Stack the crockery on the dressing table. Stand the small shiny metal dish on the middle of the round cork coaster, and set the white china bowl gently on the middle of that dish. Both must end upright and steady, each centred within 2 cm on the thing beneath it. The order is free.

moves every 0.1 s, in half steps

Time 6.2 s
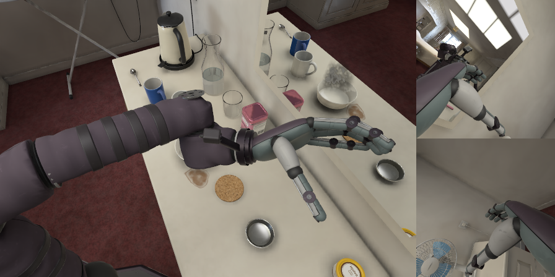C555 R514655097584491553554512417114t515476637i521609641m504609641r487610636l472611618e407591123 L547579290563493423429534439114t515524637i521391641m504391641r487390636l472389618e416575277

R499498502 L497498501
L494498498
L497498501i501500500r500512501l500503502
Li502500500m501500500r501549491l498528508
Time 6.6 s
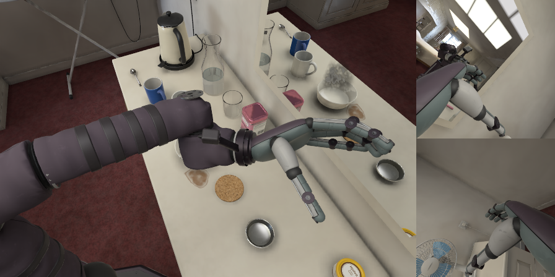C555 R513655097584491553554512417114t515476637i521609641m504609641r487610636l472611618e406591123 L546579289563493423429534439114t515524637i521391641m504391641r487393636l472390619e416575277

Li502500500m502500500r502571464l501567494
R500498500 Lr504558438l505574459
Li501500500r502527452l506544439
hold
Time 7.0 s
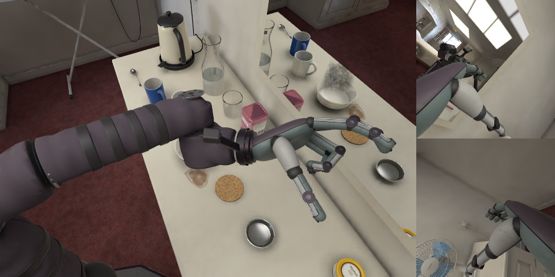C555 R513655097584491553554512417114t515476637i521609641m504609641r487610636l472611618e407591123 L546579290563493423429534439114t515525637i523391641m506391641r491468579l476471582e416575277

Lr501501492l502497481
Lt500499500i500501500m500501500r500499494
L494510505498496503500t500489502i500512500m500512500
L489528512496490509500t500486502
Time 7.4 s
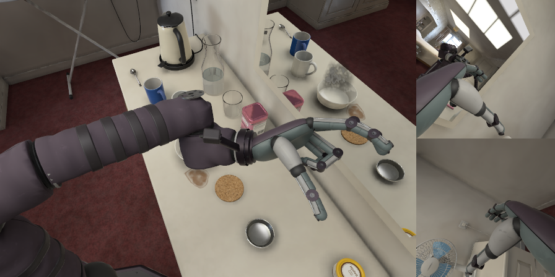C555 R514655097584491553554512417114t515476637i521609641m504609641r487610636l472611618e407591123 L546580290564494424429533438106t515519638i524398641m506398641r491468571l478468563e416575277

L482550522493480517500t500485502i500511500m500512500
L477568530491474523500i500512500m500512500
L473582535490468529500i500512500m500512500
L471590536488466531500i500512500m500512500
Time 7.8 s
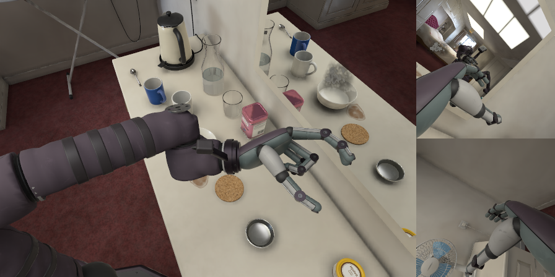C555 R513655097584491553554512417114t515476637i521609641m504609641r487610636l472611618e407591123 L543591295575499434436521426078t515506641i524414641m506413641r491468570l478468563e411575273

L469594534488464531500t500495498i500512500m500512500
L468596532487464533500t500491499i500512500m500512500e473504452
L467596530487464533500t500489500i500512500m500512500e475504451
L466596528489464534500t500489500i500505500m500505500e479504454
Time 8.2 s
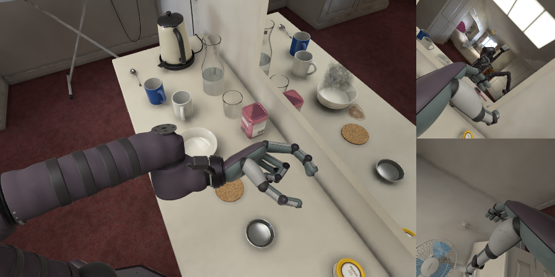C555 R513655097584491553554512417114t515476637i521609641m504609641r487610636l472611618e407591123 L539608301586509451450504413053t515496640i524429641m506429641r491468570l478468563e406576265

L464596524489464534500t500490500i500504500m500504500e480506459
L464596521489464534500t500491500
L463596518487464533500t500500499i500503499m500503499
L463596515487464533500t500489499i499508498m500508498r500500497l500500498
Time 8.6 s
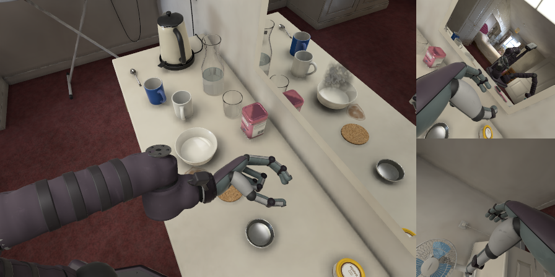C555 R513655097584491553554512417114t515476637i521609641m504609641r487610636l472611618e407591123 L534622305592521466467491406042t515488640i524431641m506431640r491468570l478468563e402577258

L462598513487464533500t500499500i500500501m501500500r500500499l500500499
L460596509487464533500t500501500i500498501l500500501
L459596506489466534500t500499500i500498500m500498500l500500501
L460596502489466534500t500499500i500499499m500499500r500500501
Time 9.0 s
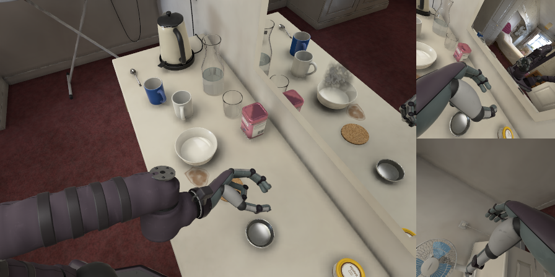C555 R513655097584491553554512417114t515476637i521609641m504609641r487610636l472611618e407591123 L528639307592535483489480403039t515486639i523432641m507432640r491468569l478468563e399578259

L460598499489466534500t500499500i500499500
L459596496487464533500
L457596495487464533500
L457592492487464533500
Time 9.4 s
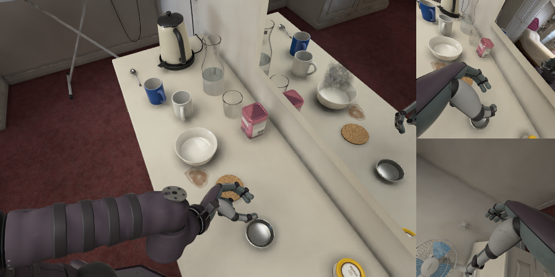C555 R513655097584491553554512417114t515476637i521609641m504609641r487610636l472611618e407591123 L520658308585553499516473405038t515485639i523431641m507432640r491468570l478468563e402577260

L458588490487466533500e549488507
L462580491488470528500e550490508
L467568492490474525500
L473556493491478520500
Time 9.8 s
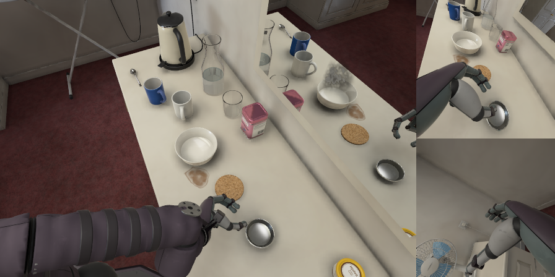C555 R513655097584491553554512417114t515476637i521609641m504609641r487610636l472611618e407591123 L514670306576565508535471411038t515485639i523431641m507432640r491468570l478468563e410575261

L482538495495484514500
L490522498497492508500
hold
hold
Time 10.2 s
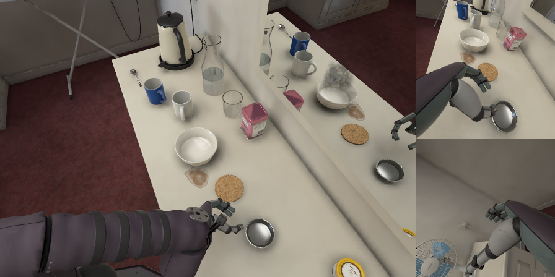C555 R513655097584491553554512417114t515476637i521609641m504609641r487610636l472611618e407591123 L511676306571570512542471414038t515485639i523431641m507432640r491468570l478468563e414574263

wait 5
L498498503
hold
hold
hold
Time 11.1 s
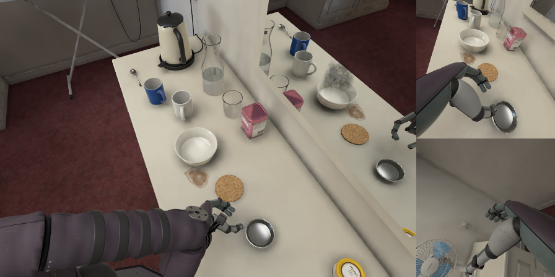C555 R513655097584491553554512417114t515476637i521609641m504609641r487610636l472611618e407591123 L511676306571570511542471414038t515485639i523431641m507432640r491468570l478468563e414574263

L518516505t500495500i500505500m500504500
L538534512
L559554517i500505500m500504500
L565566518t500496500i500503500m500504500
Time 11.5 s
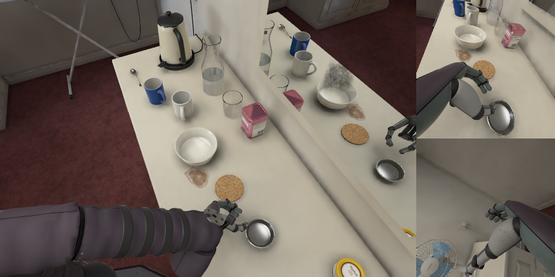C555 R513655097584491553554512417114t515476637i521609641m504609641r487610636l472611618e407591123 L517681308571570511542471414029t515480639i523437641m507436640r491468570l478468563e423574268

L557568515t500493499i500504499m500503499r500500499l500500499
L545566512t500498500i500501500m500502500r501500500l499500500
L529552508t500492499i499505499m500504499r500500499l500500499
L518540505t500502501i500499501m500499501r500500501l500500501
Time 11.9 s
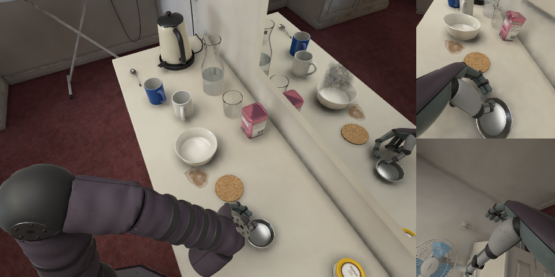C555 R514655097584491553554512417114t515476637i521609641m504609641r487610636l472611618e407591123 L525692310571570511542471414018t516473639i523441640m506440639r491468569l478468562e440577284

L509524501m500499501
hold
R499500502 Lm499496503
Lm499495504
L501508498m499494505
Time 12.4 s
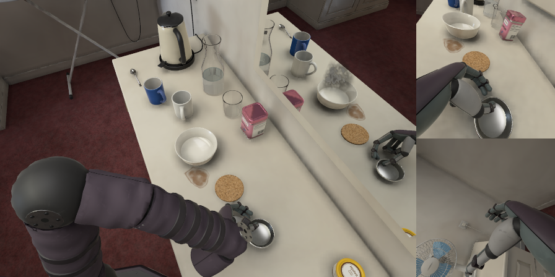C555 R513655097584491553554512417114t515476637i521609641m504609641r487610636l472611618e407591123 L525693310571570512543472414022t515477640i523438641m507442638r491468570l478468563e443578288

Lm499493505
Lt500494500i500506500m500500503
Lm500501503
Lt500494499i500506499m500502502
Lt500495500i500506500m499502502
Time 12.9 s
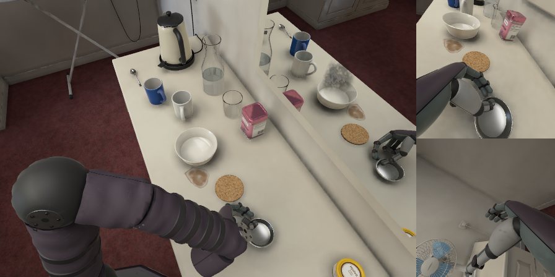C555 R513655097584491553554512417114t515476637i521609641m504609641r487610636l472611618e407591123 L525693311571570513543472414012t516472640i523444641m507446639r491468570l478468563e443579287

Li500505500m499502502
Lt499496500i500505500m500502502
Lt499502500i500506500m500502502
Li500505500m500502502
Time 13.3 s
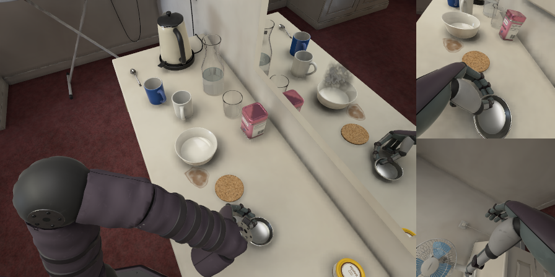C555 R513655097584491553554512417114t515476637i521609641m504609641r487610636l472611618e407591123 L526693310571570512543472414003t515468640i524451641m507450639r491468570l478468563e443579288

Li500500499m500503502
Lm500503501
L499504497t501493499i499504499m499499500r500500499l500500499
Lt501487496i498508498m499501498r500500496l500500497
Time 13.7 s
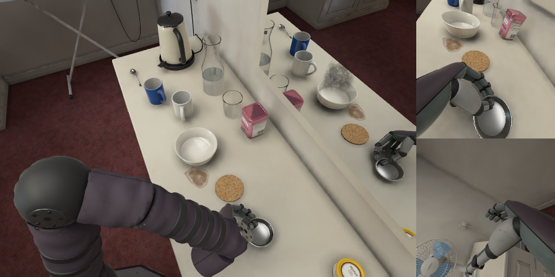C555 R513655097584491553554512417114t515476637i521609641m504609641r487610636l472611618e407591123 L526694310571570512542471414002t515470640i524452640m507454639r491468570l478468563e443579288

Lt502482495i498510497m499503498
Lt501485495i498509496m500504498r500500496l500500497
L497492498499498502500i497510496r500499496l500499497
L497472498499496502500l500499497
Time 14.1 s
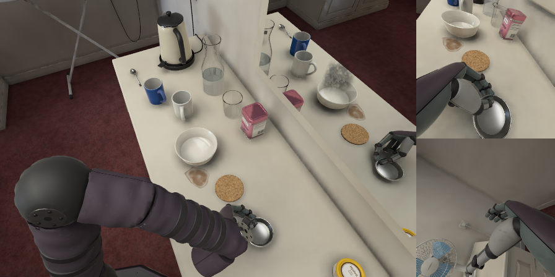C555 R513655097584491553554512417114t515476637i521609641m504609641r487610636l472611618e407591123 L526694310571570512543471414000t516467639i524453641m506454638r491467565l478468559e443579288

L493446507500488500500i497510495r500499497l500499497
L481424521500478500500t500489497i498509496m499503499r500499497l500499497e444474427
L466422542500468500500t501491498i499506497r500499497l500499497e443478424
L449436567498460499500r500499497l500499497
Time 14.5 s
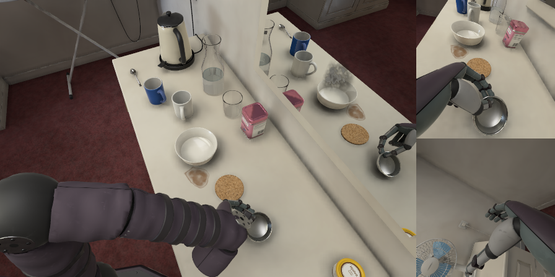C555 R513655097584491553554512417114t515476637i521609641m504609641r487610636l472611618e407591123 L523684313569570519552472419000t514468639i523456640m506453639r491466561l478466555e436575278

L435458587498458499500i499504498r500499497
L427478598498456499500t502488496r500499498l499499498
L426492600500456500500t502487496i498505498m500505498r500498499l499499499
L431502593500458500500t502489497i498504498m500504498
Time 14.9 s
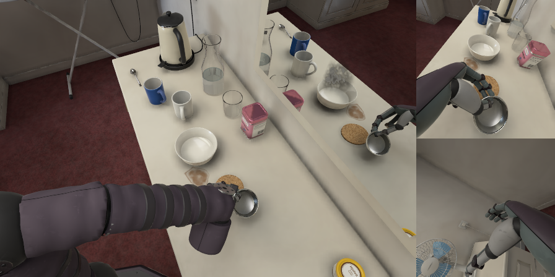C555 R513655097584491553554512417114t515476637i521609641m504609641r487610636l472611618e407591123 L513679326564570533567471432000t514467639i524456640m506453639r491465558l477465552e431574273

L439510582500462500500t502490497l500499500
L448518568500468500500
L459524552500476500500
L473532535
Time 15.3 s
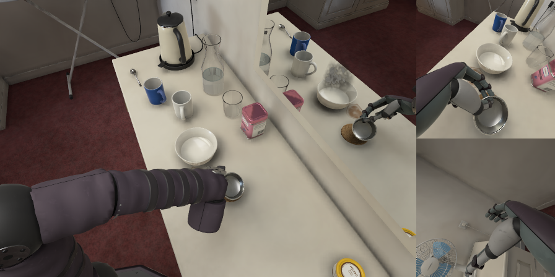C555 R513655097584491553554512417114t515476637i521609641m504609641r487610636l472611618e407591123 L502681341555570546581471449000t514467639i523456640m506453639r491463558l477464552e434575276

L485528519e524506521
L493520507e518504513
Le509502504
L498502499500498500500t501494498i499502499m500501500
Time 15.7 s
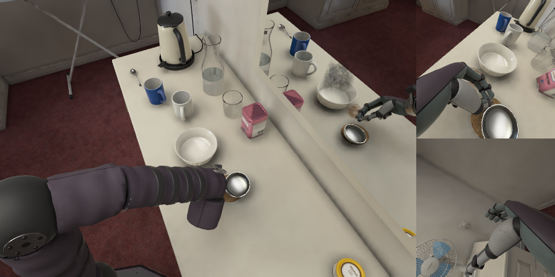C555 R513655097584491553554512417114t515476637i521609641m504609641r487610636l472611618e407591123 L501685343553570548582471451000t514464638i523457640m506455638r491463558l477464552e436575278

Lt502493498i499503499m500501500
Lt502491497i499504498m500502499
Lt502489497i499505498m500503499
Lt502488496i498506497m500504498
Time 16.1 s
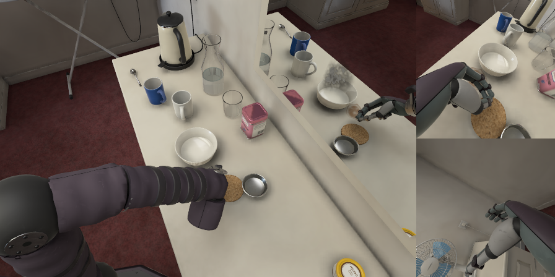C555 R513655097584491553554512417114t515476637i521609641m504609641r487610636l472611618e407591123 L501685343553570548583471452000t515463638i523456640m506455639r491463558l477464552e437575279

Lt502488496
Lt502488496m500505498
Lt502492498i499504498m500503499r499499498l500499499
L508498503500506500500t501497499i500500499m500499500r500501500l500501500
L518498505500514500500t500506500i502491500m500491501r500502506l500502505
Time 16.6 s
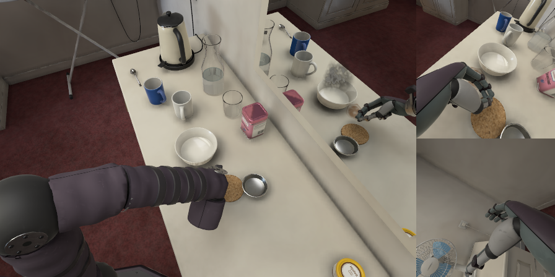C555 R513655097584491553554512417114t515476637i521609641m504609641r487610636l472611618e407591123 L501685343554570547582471451000t515463638i524455640m506454639r491464557l477465552e437575279

L533496508500524500500t500514501i502486501m500485502r501505509l501504509
L544496511501532498500t500515501i502486501m500486502r500502507l501502506
L552494512501536498500i499490501r500501507l500501505
L557494513501540498500i498496500m500498500r500501505l500501503
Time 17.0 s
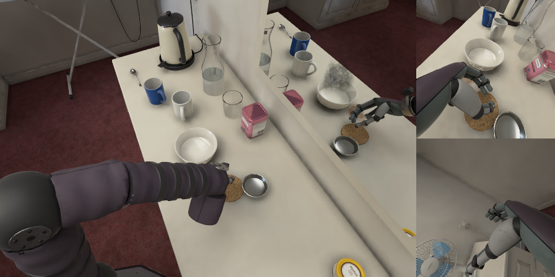C555 R513655097584491553554512417114t515476637i521609641m504609641r487610636l472611618e407591123 L508684344560570539574471439023t515477639i525440641m506439641r491467567l478467560e437576280

L560494512501542498500l500501503
L559498514501542498500
L554506513501538498500
L550514513501532498500
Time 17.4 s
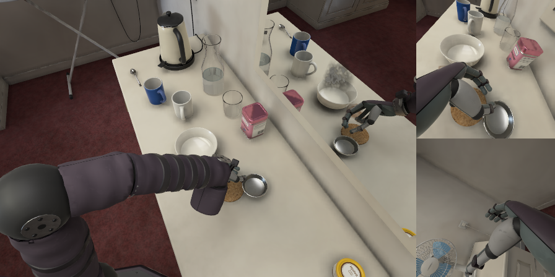C555 R513655097584491553554512417114t515476637i521609641m504609641r487610636l472611618e407591123 L518684346568569524557471423025t515478639i523439641m506439641r491468570l478468563e438577284

L539528510501522498500
L533538508
L524540504
L515534503
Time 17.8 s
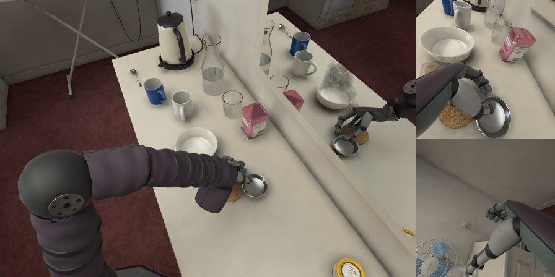C555 R513655097584491553554512417114t515476637i521609641m504609641r487610636l472611618e407591123 L525690347570569518549471418025t515478639i523439641m506439641r491468570l478468563e442579291

L508520503
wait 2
Lm500499500
Lm500498500
hold
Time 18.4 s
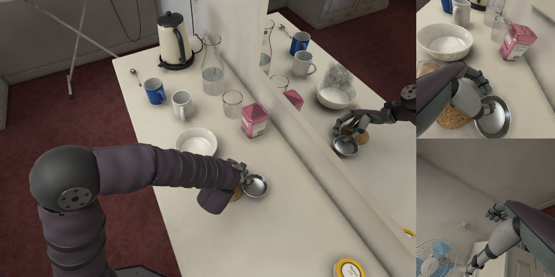C555 R513655097584491553554512417114t515476637i521609641m504609641r487610636l472611618e407591123 L526692347570569518549471418024t515478639i523439641m506439640r491468570l478468563e444581294

Lt500496501i500505500m500504501
Lm500503501
Lt500495500i500505500m500504501
Lt500494500i500505500m500505500
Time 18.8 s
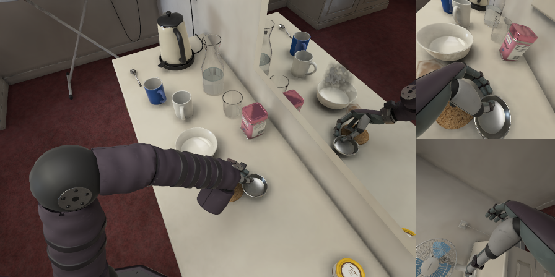C555 R513655097584491553554512417114t515476637i521609641m504609641r487610636l472611618e407591123 L526692347570569518549471418016t515474640i523443641m506443641r491468570l478468563e444581294

Lt500495500i500505500m500505500
Lt500495500i500505500m500506500
Lt500495500i500505500m500505500
Lt500495500i500505500m500505500
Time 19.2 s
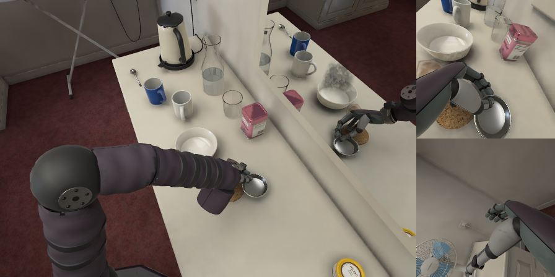C555 R513655097584491553554512417114t515476637i521609641m504609641r487610636l472611618e407591123 L526693347570569518549471418002t515467640i524450641m506451641r491468570l478468563e444581294

Lt500495500i500505500m500505500
Lt500498499i500502499m500501499
Lt501491497i499504498m500503498r500499498l500500498
Lt501485495i498506497m499506496r500500496l500500497
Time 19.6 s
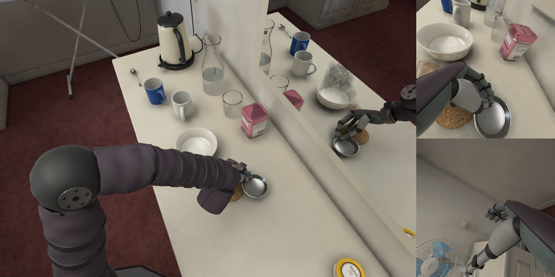C555 R513655097584491553554512417114t515476637i521609641m504609641r487610636l472611618e407591123 L526692347570569518549471418000t515465640i524452641m507452641r491468569l478468562e444581294

Lt502484494i498507496m499507496r500500496
Lt502484494i498508496m499509495r500500496l500499497
Lr500499496l500499497
L498500499t501488496l500499497
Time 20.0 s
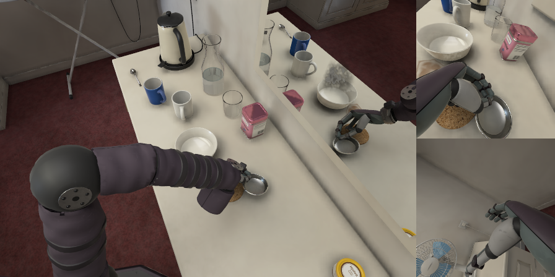C555 R513655097584491553554512417114t515476637i521609641m504609641r487610636l472611618e407591123 L526692347570569518549471418000t516462638i524454640m506452640r491467564l478468558e444581294

Lt500488496r500499497l500499497
Lr500499497l500499497
hold
Lr500499497l500499497
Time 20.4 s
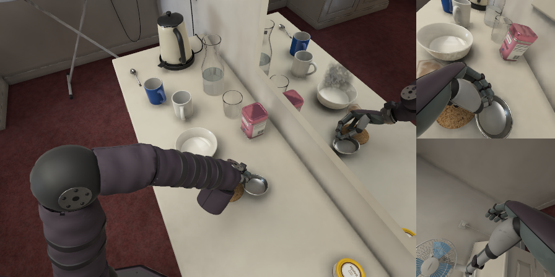C555 R513655097584491553554512417114t515476637i521609641m504609641r487610636l472611618e407591123 L526693347570569518549471418000t515462639i524454640m506452640r491466560l478466554e444581294

hold
hold
L497500501r499498499l499499499
hold
hold
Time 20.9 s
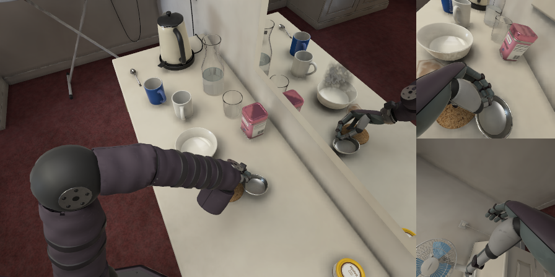C555 R513655097584491553554512417114t515476637i521609641m504609641r487610636l472611618e407591123 L526693347570569518549471418000t515462639i524454640m506452640r490464557l477465552e444581294

L497498501
hold
hold
L498482499500498500500
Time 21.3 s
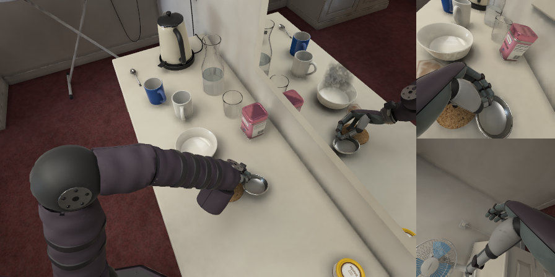C555 R513655097584491553554512417114t515476637i521609641m504609641r487610636l472611618e407591123 L526693347570569518549471418000t515462639i524454640m506452640r490464557l477465552e444581294

L497464498500492500500
L488440496500482500500
L476426493498472499500t499489497i498506498
L450428487498464499500t499493498i498504498m500507496
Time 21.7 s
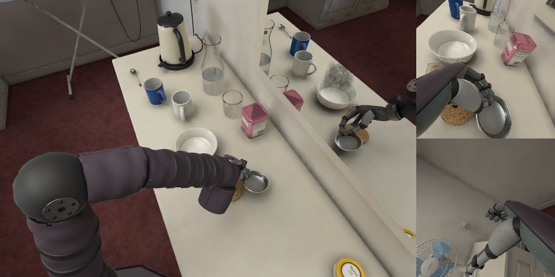C555 R514655097584491553554512417114t515476637i521609641m504609641r487610636l472611618e407591123 L525687347569569523554471421000t515462639i524454640m506452640r490464557l477465552e441578288

L427444483500458500500t499491497i498505498m500508496e461476427
L410468482500458500500t500488496m500509495
L407488484500458500500t500486495i498506497
L415506485500462500500
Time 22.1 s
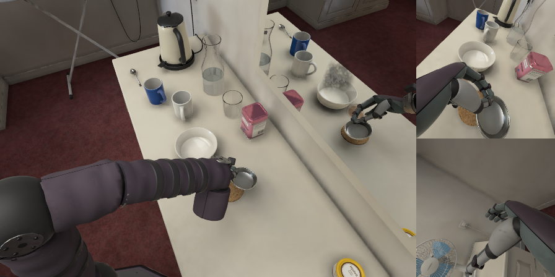C555 R513655097584491553554512417114t515476637i521609641m504609641r487610636l472611618e407591123 L511678345561568539572471438000t515463639i523455640m507453640r490464557l477465552e435575277

L429518487499468502500
L451530490499476502500
L471534497
L486528500500492500500
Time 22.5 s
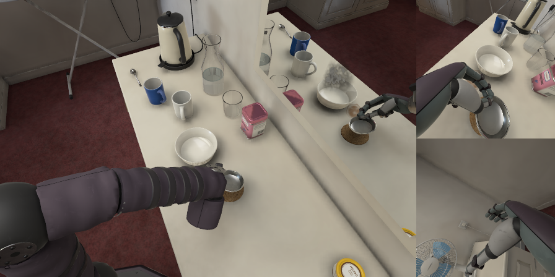C555 R513655097584491553554512417114t515476637i521609641m504609641r487610636l472611618e407591123 L501682343554569548581471450000t515463639i523455640m507453640r490464557l477465552e435575276

L494516501
hold
hold
hold
L499506502
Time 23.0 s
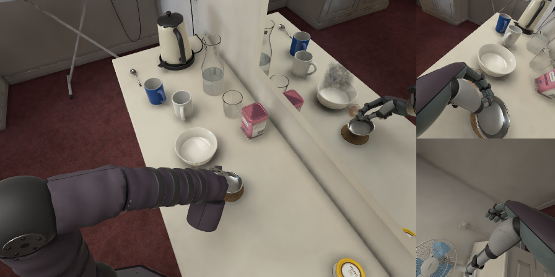C555 R513655097584491553554512417114t515476637i521609641m504609641r487610636l472611618e407591123 L501684343554569549582471451000t515463639i523455640m507453640r490464557l477465552e436575278

L501514503
L501522503501500498500
L501524503
L501522503
